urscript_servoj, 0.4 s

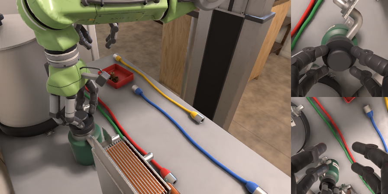R joints -13 -16 84 47 63 -151 -67, 486 -102 1011, 0 0 -100, -81 59 0, 37, tips 18 -26 147, 18 27 147, -18 27 147, -18 -26 146. L joints -17 45 11 40 141 116 7, 640 23 915, 0 0 -100, 88 47 0, 33, tips 18 24 147, 18 -25 147, -18 -25 147, -18 25 147. Torso joints 778. Base. Camera 776 389 1275, -53 -55 -65, -72 69 1
servoj([-0.2338, -0.2880, 1.4651, 0.8166, 1.1014, -2.6430, -1.1731]) # right
rq_move(180) # right
set_thumb([0.018, -0.026, 0.147]) # right
set_index([0.018, 0.027, 0.147]) # right
set_middle([-0.018, 0.027, 0.147]) # right
set_ring([-0.018, -0.026, 0.146]) # right
servoj([-0.3029, 0.7803, 0.1838, 0.6900, 2.4618, 2.0301, 0.1194]) # left
rq_move(188) # left
set_thumb([0.018, 0.024, 0.147]) # left
set_index([0.018, -0.025, 0.147]) # left
set_middle([-0.018, -0.025, 0.147]) # left
set_ring([-0.018, 0.025, 0.147]) # left
set_torso([0.778])
set_base([0.000, 0.000, 0.0000])

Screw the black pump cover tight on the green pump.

servoj([-0.3023, 0.8120, 0.1100, 0.7396, 2.4548, 2.0450, 0.9780]) # left
rq_move(189) # left
set_base([0.000, 0.000, 0.0001])
